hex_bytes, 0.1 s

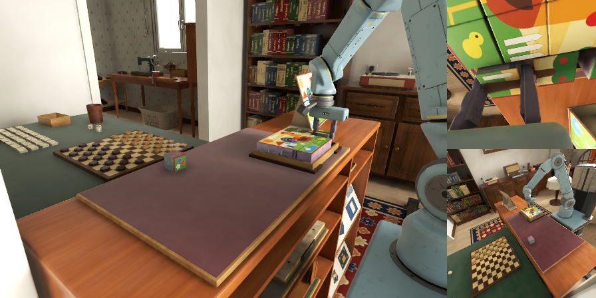R 294 250 826, -1 100 -1, -80 0 61, 39. Base. Camera 309, 0 34 94, 100 0 0

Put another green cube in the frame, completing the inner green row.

802828817800800800991800800800
